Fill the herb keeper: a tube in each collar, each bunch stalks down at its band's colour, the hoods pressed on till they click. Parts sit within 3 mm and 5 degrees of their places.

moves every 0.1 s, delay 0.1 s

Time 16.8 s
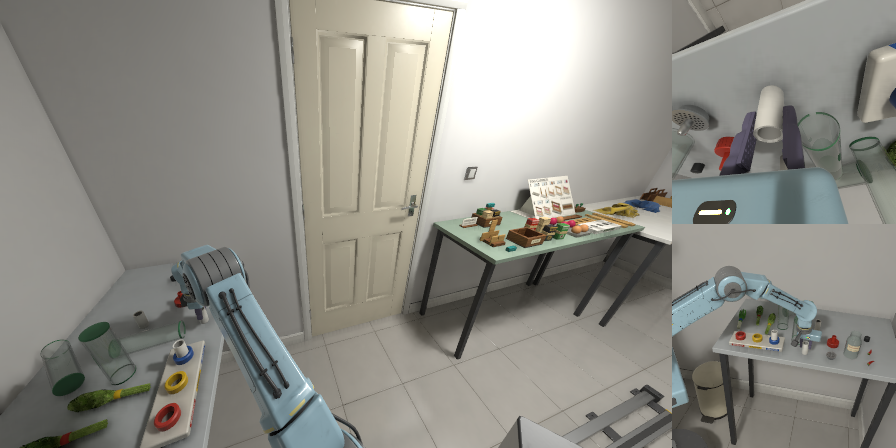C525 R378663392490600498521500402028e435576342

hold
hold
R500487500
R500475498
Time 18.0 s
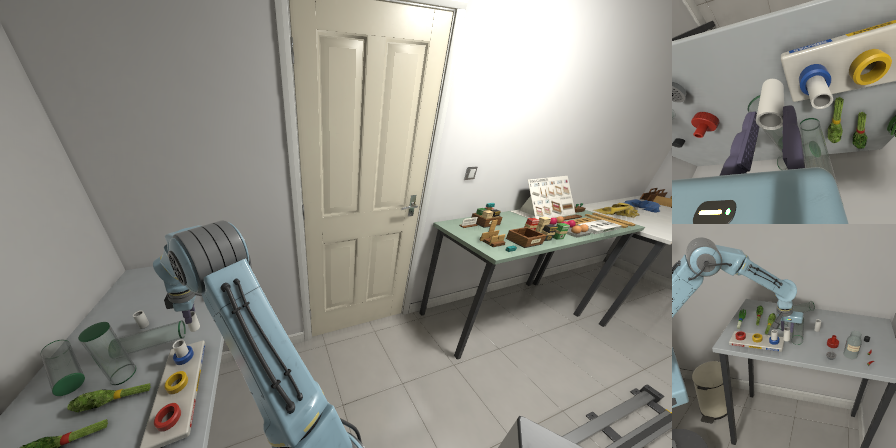C525 R387642368490599497530500405028e447552324

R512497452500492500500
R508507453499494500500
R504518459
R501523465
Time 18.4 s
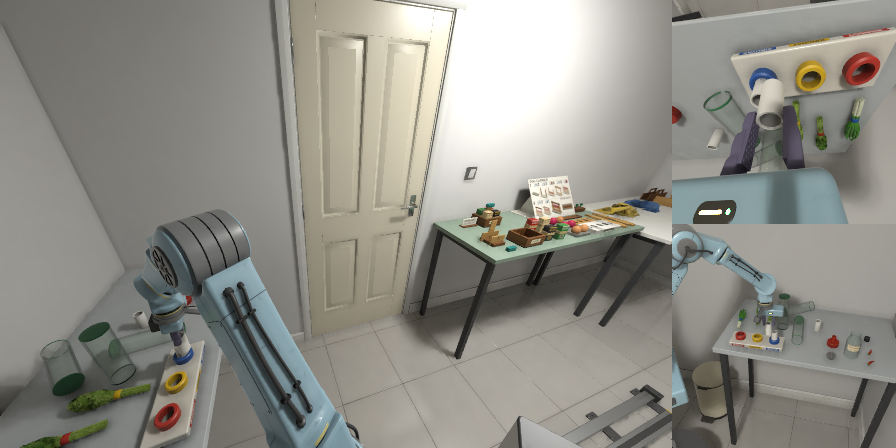C525 R392642345490599496541501409028e452543312

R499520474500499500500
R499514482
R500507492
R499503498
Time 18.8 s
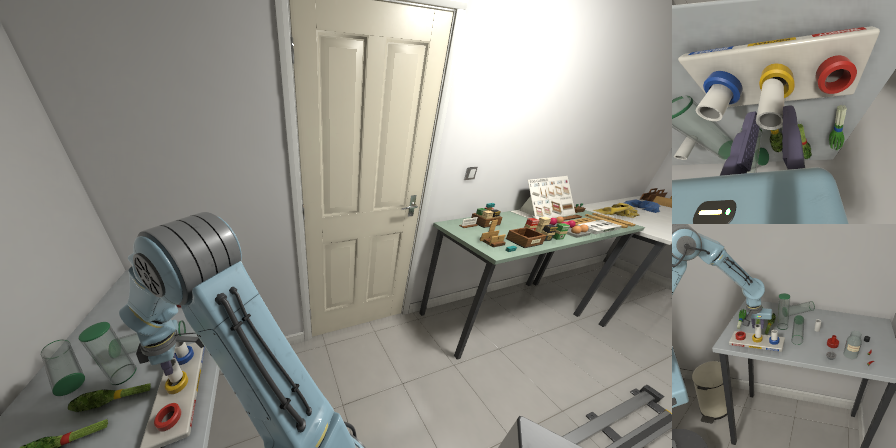C525 R392650335491599496542501409028e450543310

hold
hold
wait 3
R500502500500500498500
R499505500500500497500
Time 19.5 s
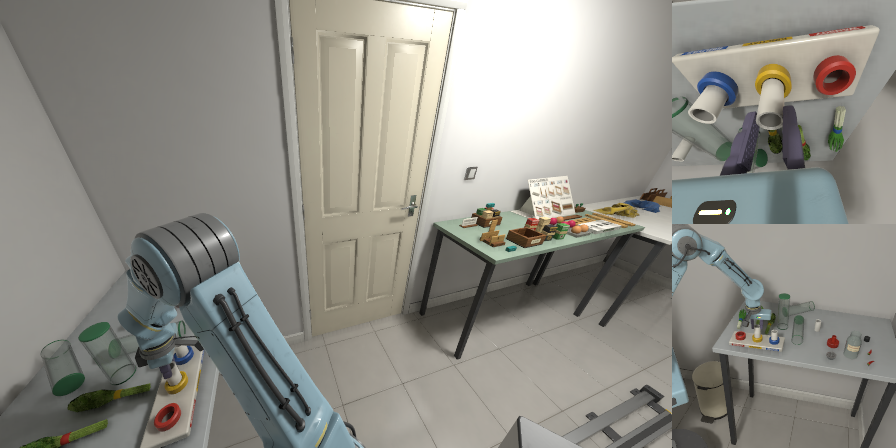C525 R392650335491600496542500409028e449544310

R499508500
R500509500
R500508500
R499506500
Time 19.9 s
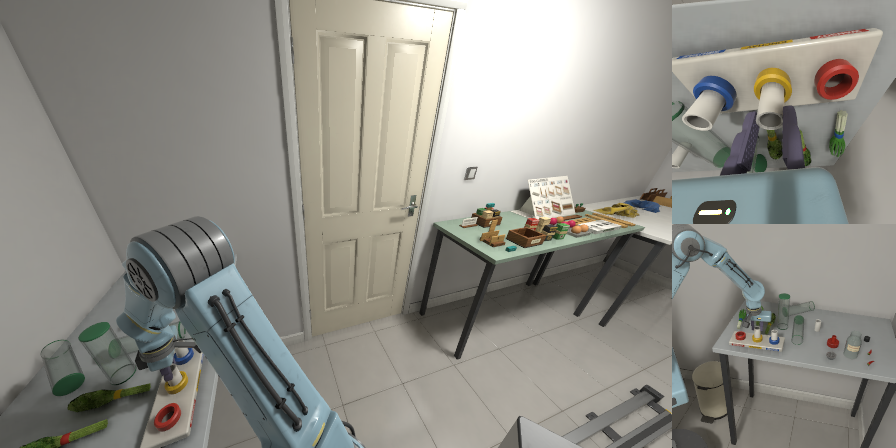C525 R391653335493600496542499409028e446545311

R500503500
hold
hold
R500502500499500499512
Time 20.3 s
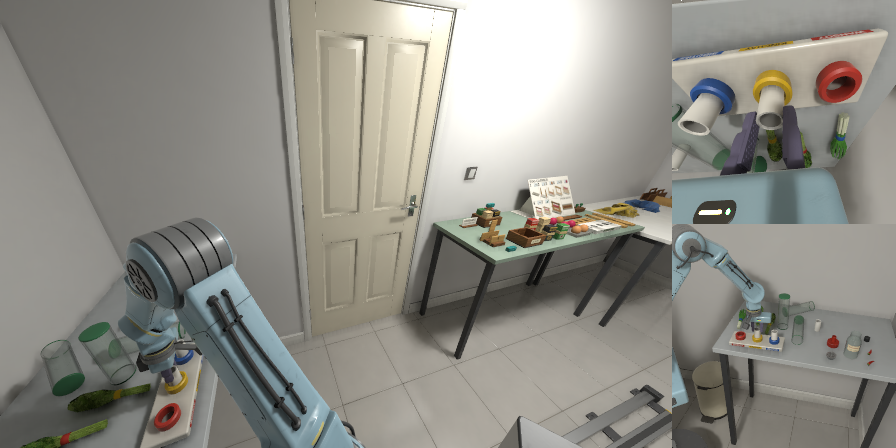C525 R391654335493600496542500409028e446546311

hold
R500502500500500500500
hold
hold
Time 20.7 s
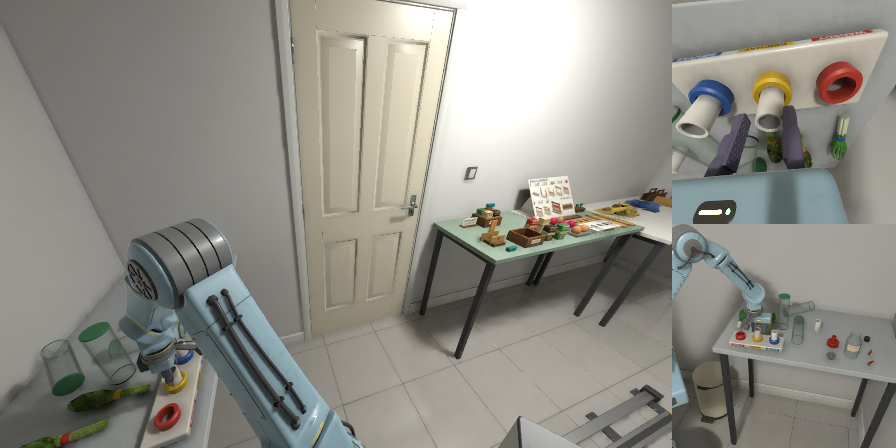C525 R391655335493600496542499409040e446546311

hold
R501487499
R501474500
R494472508499501504500
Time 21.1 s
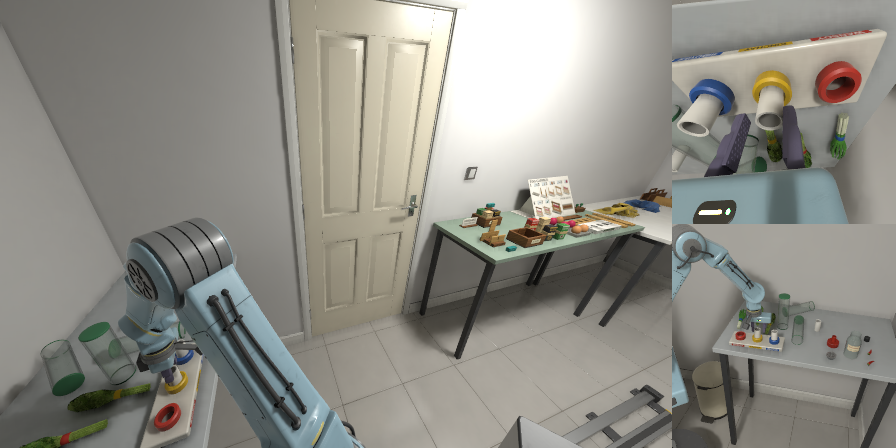C525 R392651335493600496542499409040e449544309

R483478518497502508500
R472485528495502511500
R464490534495502514500
R460496538495502515500
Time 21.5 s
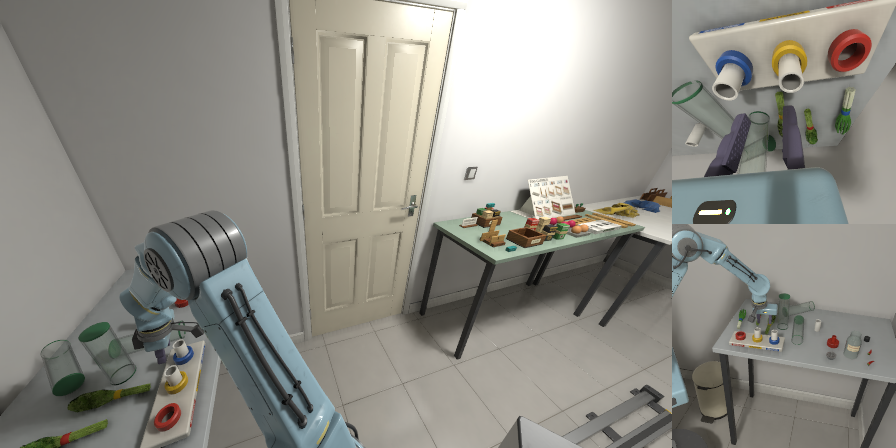C525 R383642344480598492540500408040e451546318

R460500538494503515500
R461504538494503515500
R462507539495503515500
R462509539495503515500
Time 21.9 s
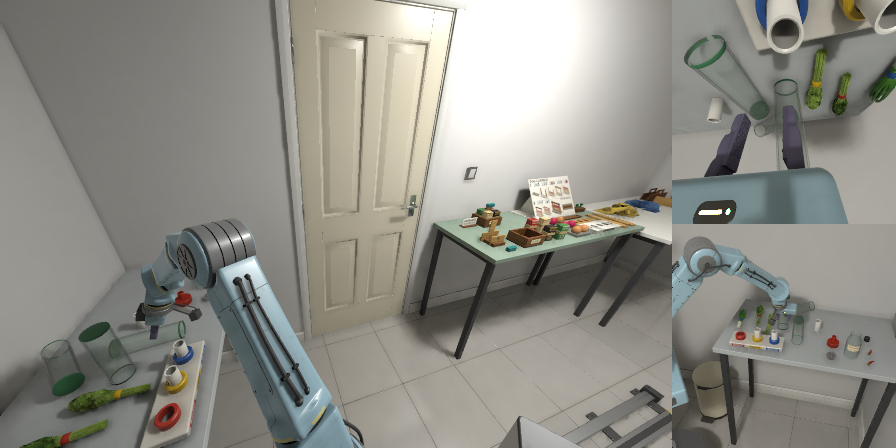C525 R366642360459590485536501407040e448558334

R462511539494503514500
R462512537494502514500e487545533
R462512535494502514500
R463514532494502514500
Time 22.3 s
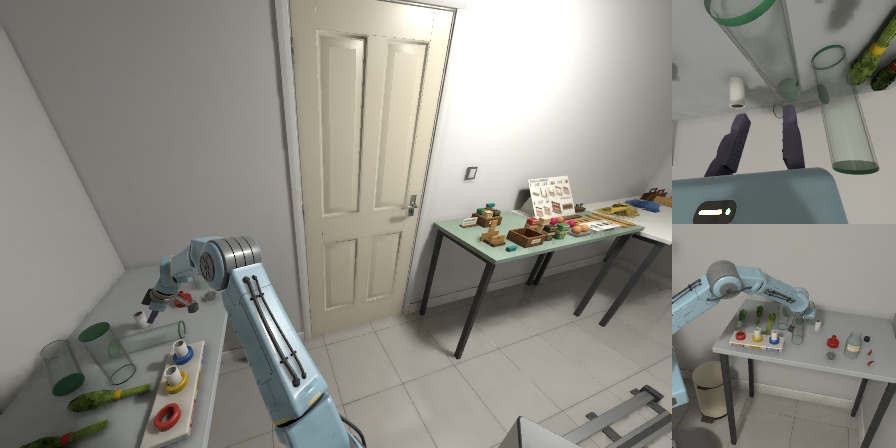C525 R350646377441578480533501405040e442577348

R466515529495502513500
R473513519497502510500
R481510510498501506500
R490506504
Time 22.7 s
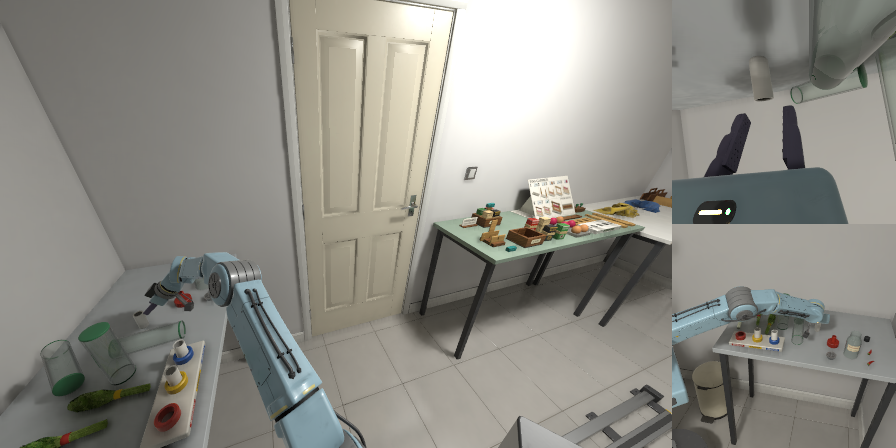C525 R337652387429566477530500405040e437595355

R496503501
hold
hold
hold
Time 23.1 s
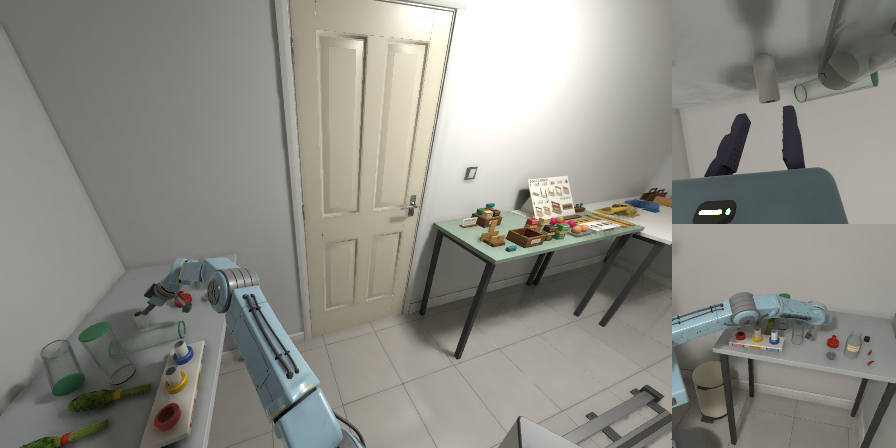C525 R335653388428565477530500405040e436597355

hold
hold
R494507498500500500503
R488514495
R482519493
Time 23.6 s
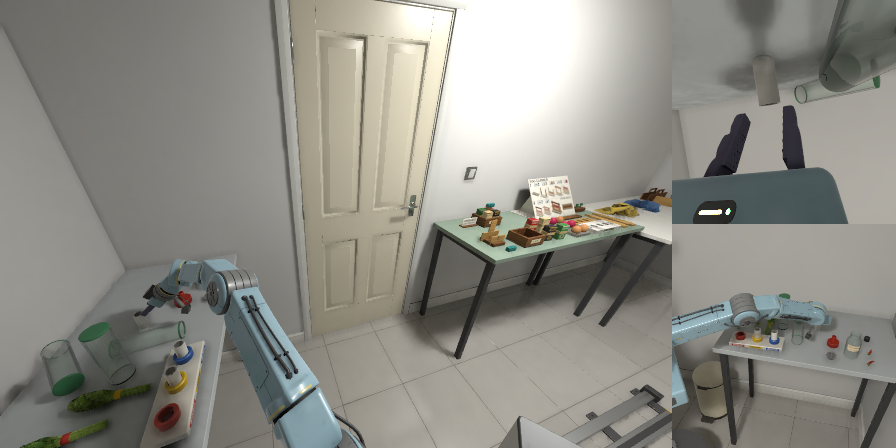C525 R332656387428565477530499405043e434600354

R481517494
R483514498
R488509503
R495504503
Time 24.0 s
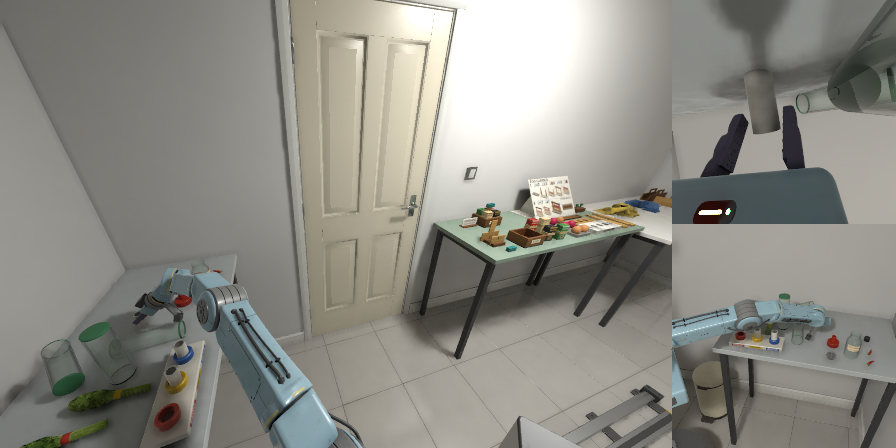C525 R325661387428565477530500405043e427611351

hold
R500499500
hold
R500501500500500501482
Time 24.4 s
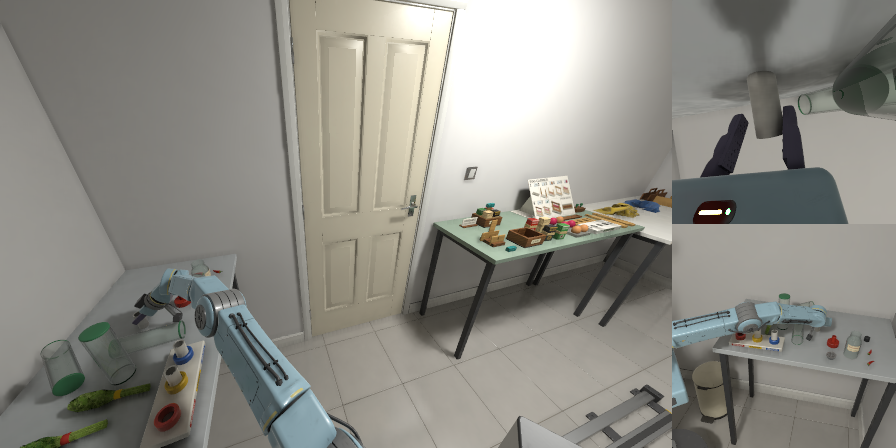C525 R325662387428565477530500405043e427612351

R500500500
hold
hold
hold
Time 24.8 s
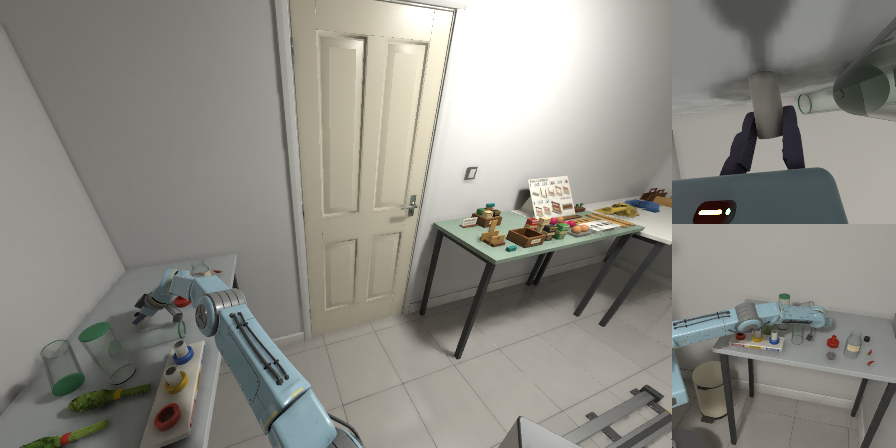C525 R325662387427565477530500405028e427612352

hold
R502489498500500499496
R506477496500498499500
R518468489500491498500
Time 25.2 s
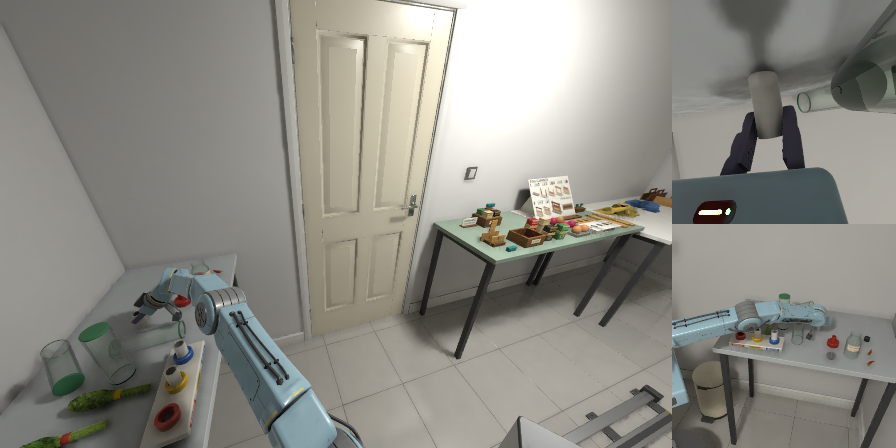C525 R326657386428565476531500405028e428607352

R530469481500485497500
R538468476500482497500
R540469473500481497500
R540473472500482497500
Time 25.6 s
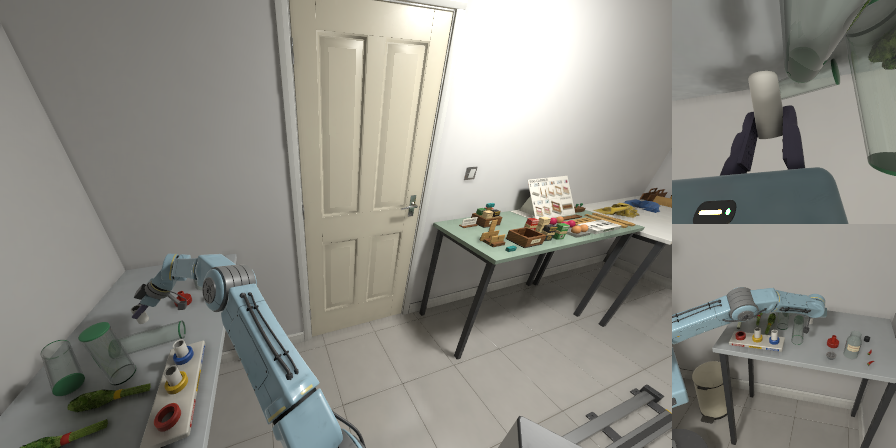C525 R340644376438568460553498415028e438589353

R541475469499483498500
R542477466499484499500
R540481465499486499500
R540485463500487500500
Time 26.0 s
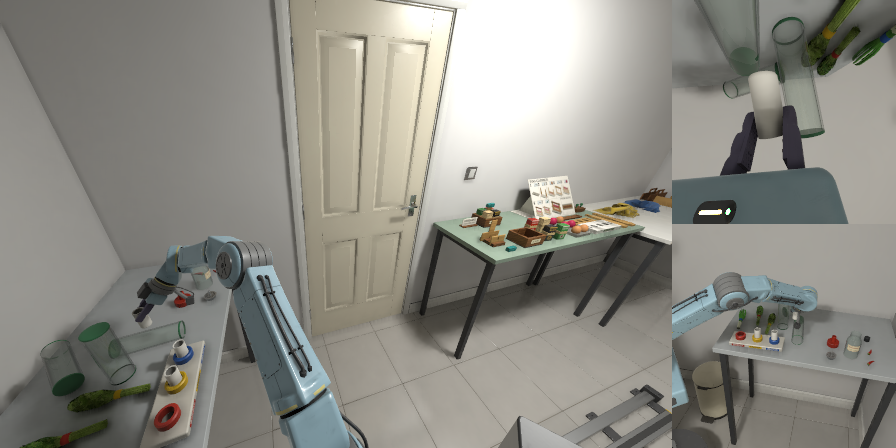C525 R358634361450569447571497430028e451572351

R539489461500489500500
R539494459499489501500e526469486
R539500458499489501500e524474487
R538507459499489501500
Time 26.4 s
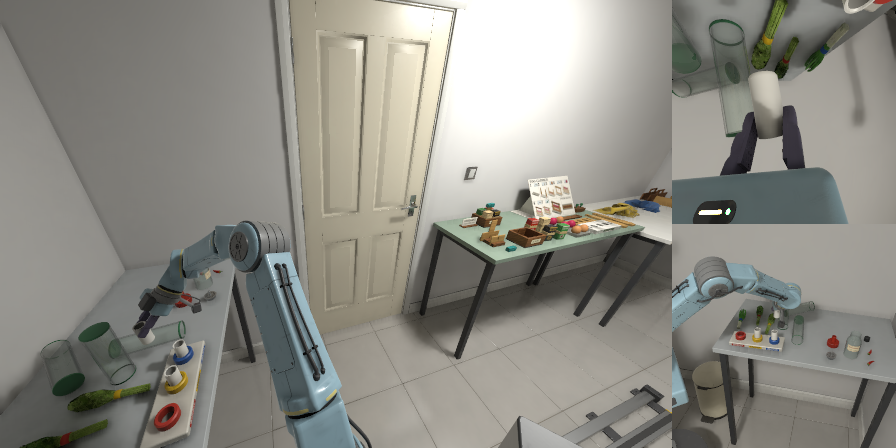C525 R375631344458568440581498442028e462559345

R536513460499489501500
R534520462499489501500
R533525463499489501500
R531527465498489501500
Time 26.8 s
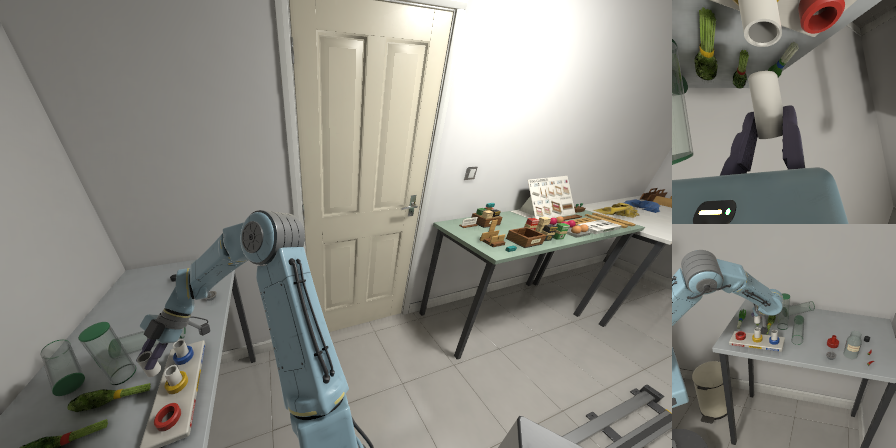C525 R390639326468567433590499456028e469555344

R527525469498490501500
R521520476499493501500
R515513483499495501500
R508507491
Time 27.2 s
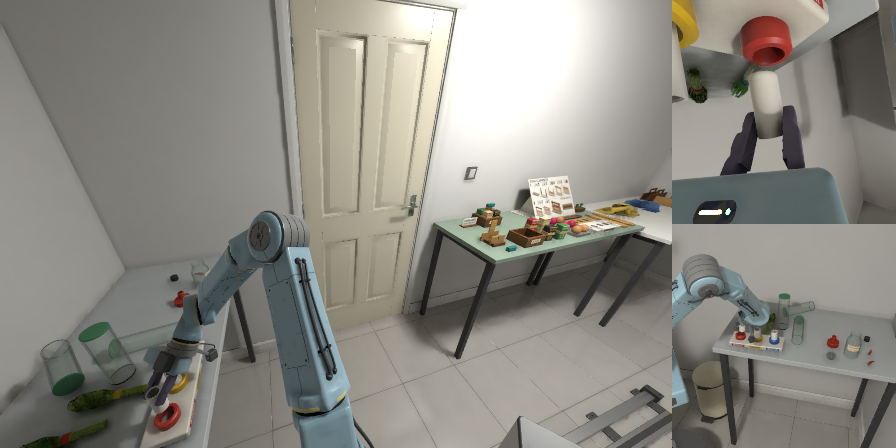C525 R399647315475565428594500466028e470557347

hold
hold
R500500500
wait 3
R499504501
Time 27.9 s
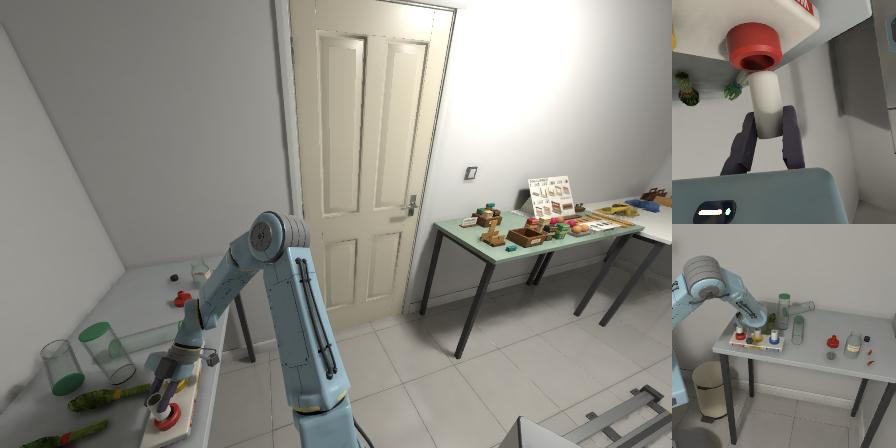C525 R400648315475565428594500467028e470557347

R498509502
R499514502
R500516500
R500514499
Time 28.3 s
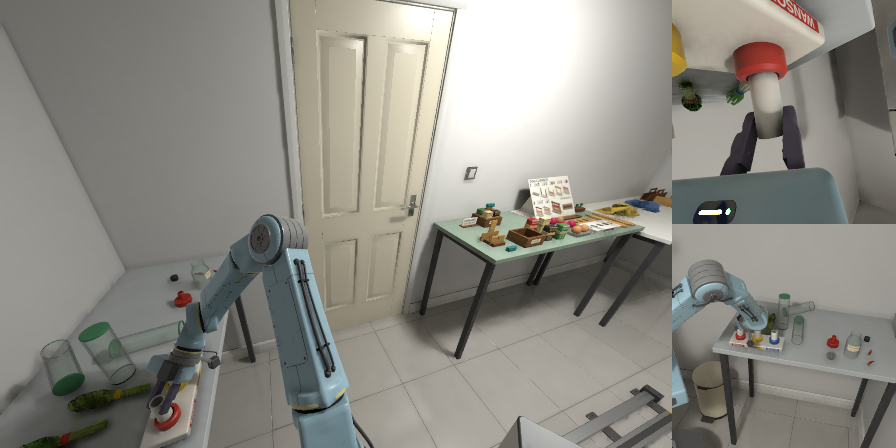C525 R399654315475564428594500467028e468561350

R499511499
R500506500
R500502500500499500500
hold
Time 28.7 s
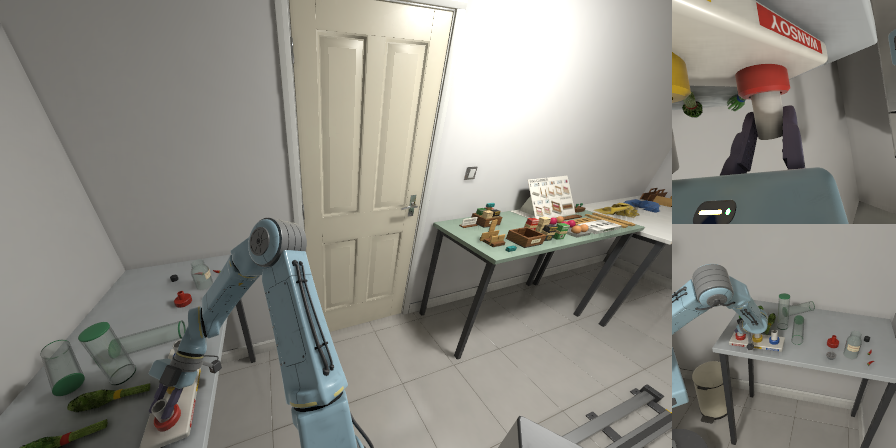C525 R399656315475564428594500467028e467563352

hold
R500502500500500500526
hold
hold
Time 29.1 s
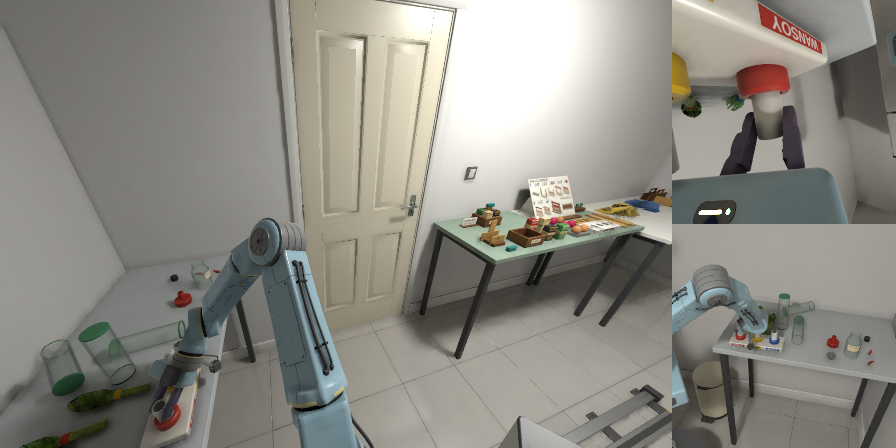C525 R399657315475564427595500468035e467564352

hold
R500499500
hold
hold
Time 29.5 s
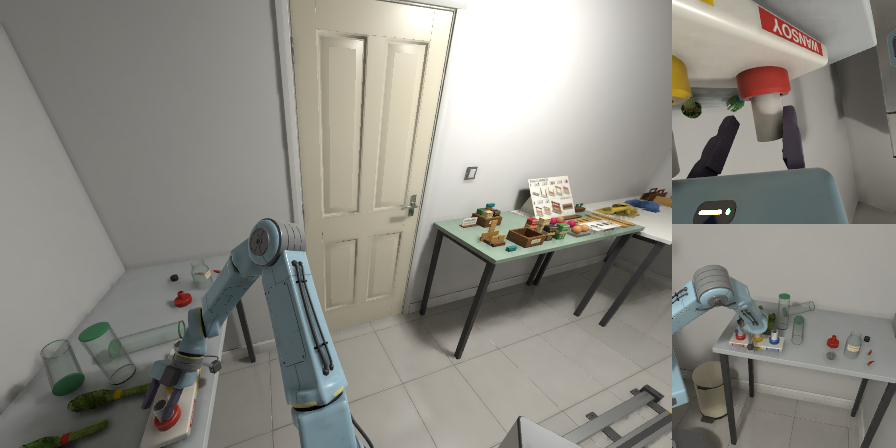C525 R399656315476564428595500468054e467563352

hold
R505490511
R507480520501501498500
R500475519504502492500
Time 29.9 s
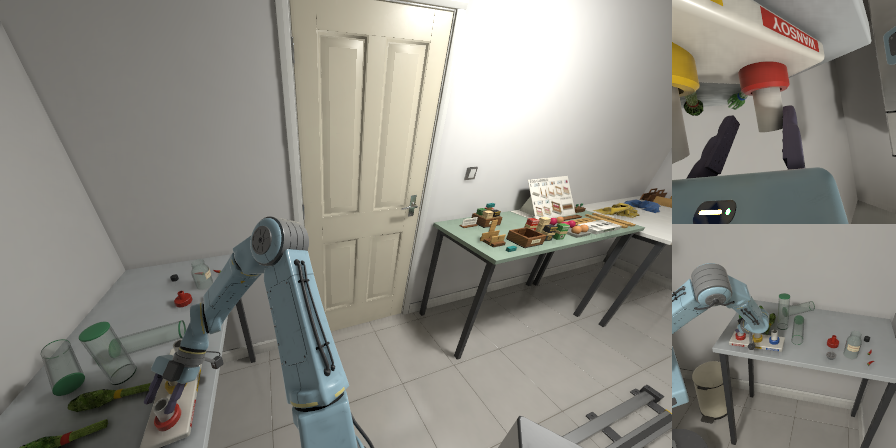C525 R401652319476565428595499467054e470560350

R487473512508504486500
R476475502512505481500
R472479495515506478500
R469489487517506478500
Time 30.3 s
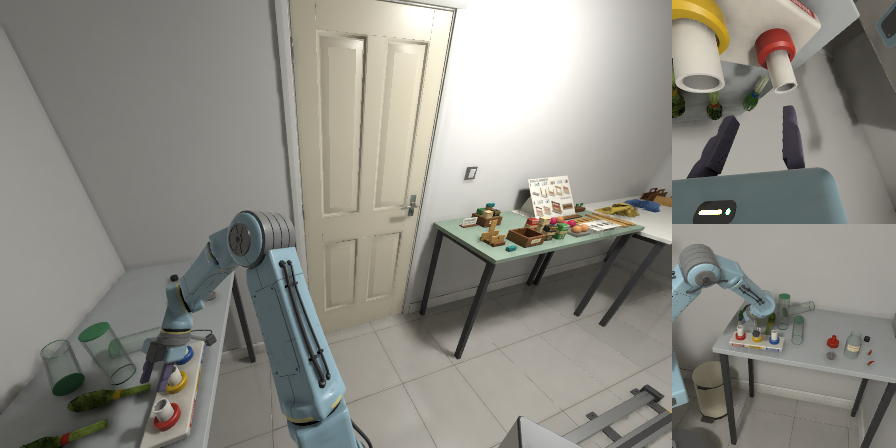C525 R393642322491580441589480459054e460551334

R470499481518506480500
R471508475520505481500
R473515472520504483500
R474517470521506483500
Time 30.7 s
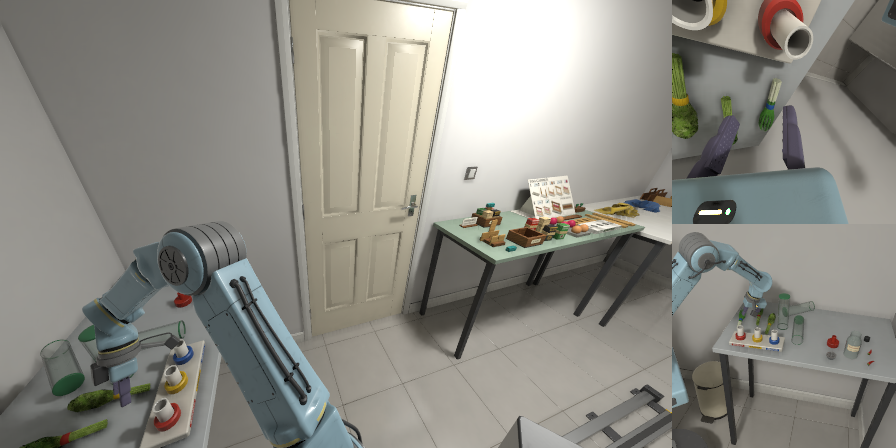C525 R380644312512593465578469445054e441552318

R476517469523509483500
R478515468525511484500
R480513469525513485500
R482511471525514487500
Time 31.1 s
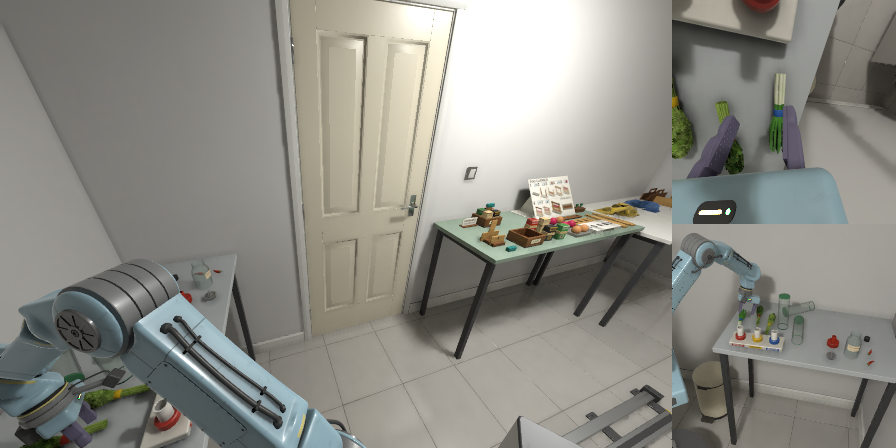C525 R371650299533594495559475423054e423560299

R483510472526514490500
R486508476523512493500
R490505483517508495500
R494503490510505497500
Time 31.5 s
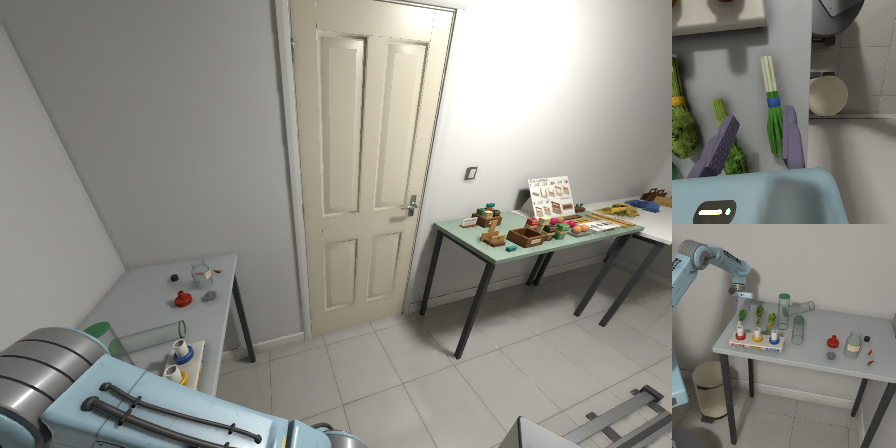C525 R365653290545588516543495410054e414569285

hold
R500501500501500499500
hold
hold
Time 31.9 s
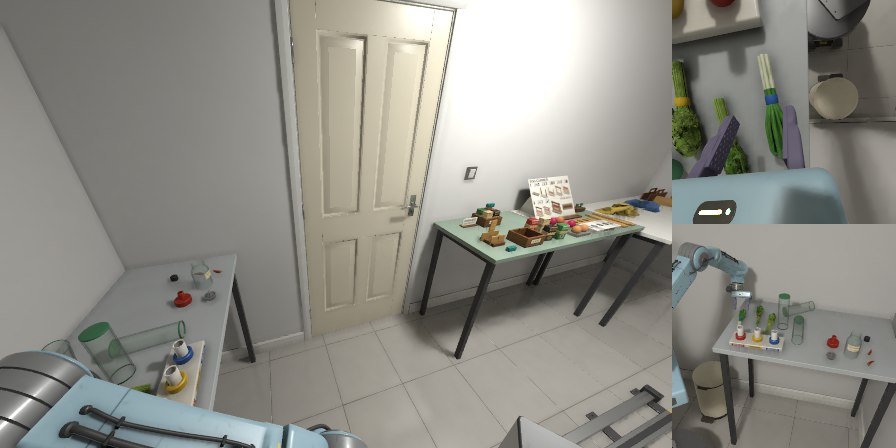C525 R364654288548585521540500408054e412572280

hold
R500500500
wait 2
R498509498500499500500
R495518497500497500500
R494521496
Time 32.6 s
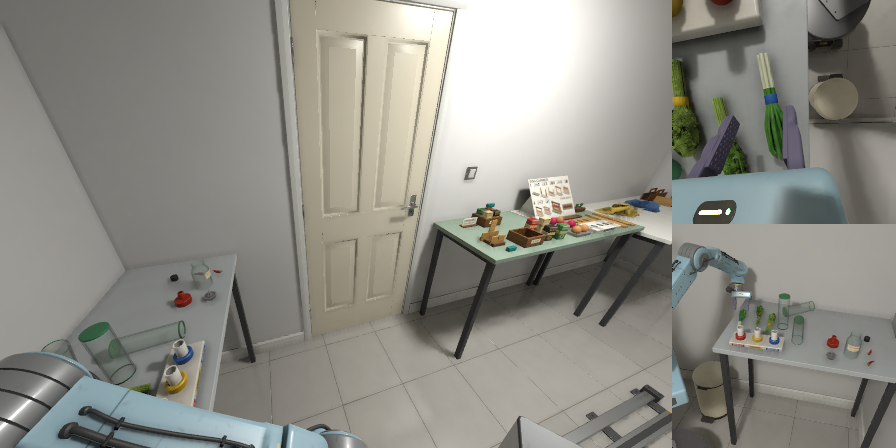C525 R363657288547585521542499409054e410575279

R494519497
R494518497
R494518498
R494514501
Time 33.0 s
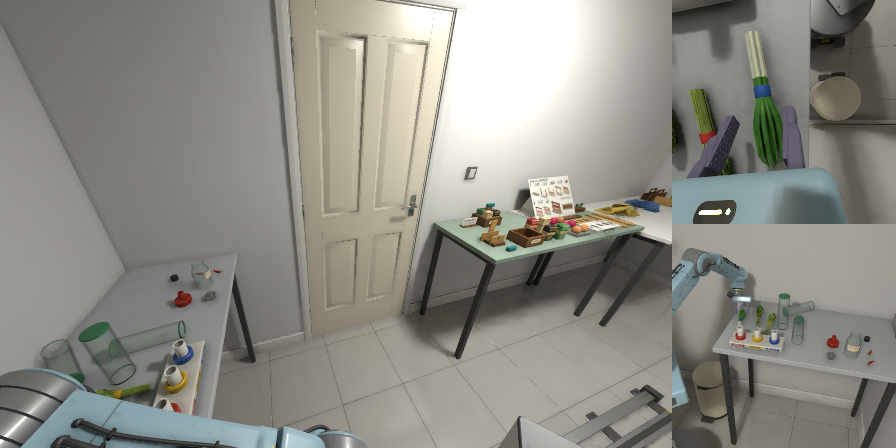C525 R360665286547585522543499410054e406581279

R494511503
R496506503
hold
hold
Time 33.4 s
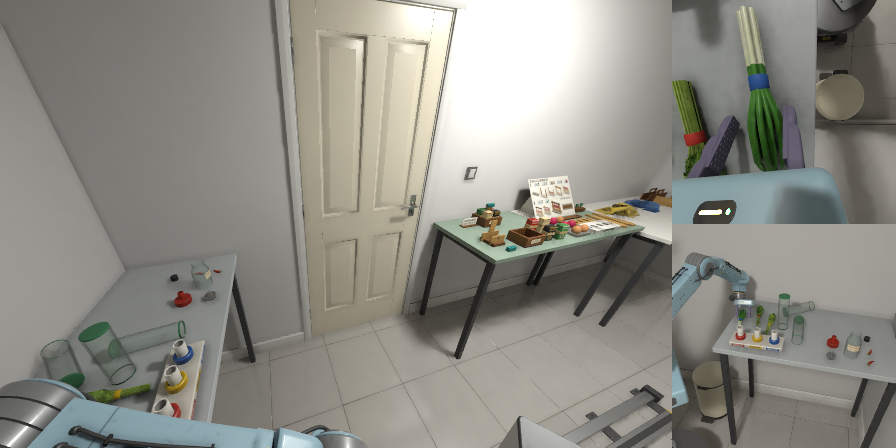C525 R358669287547585522543499410054e405585279

hold
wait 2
R499500500
hold
hold
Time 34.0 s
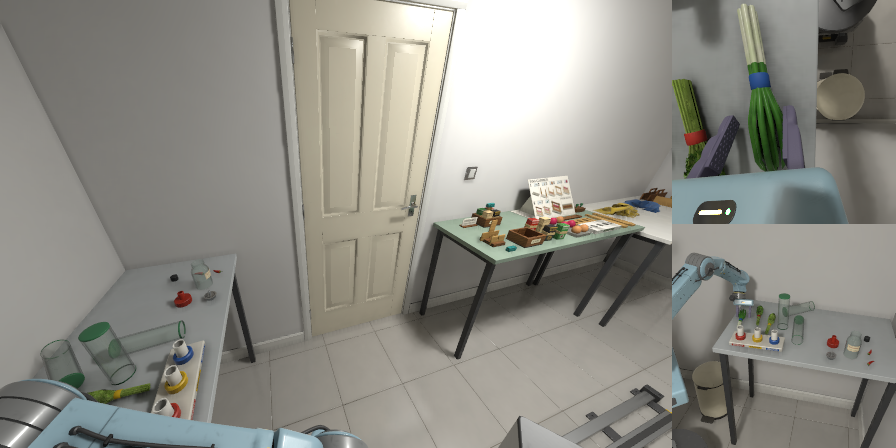C525 R358669287547585522543499410054e405585279

hold
R500500500500500500480
hold
hold
hold
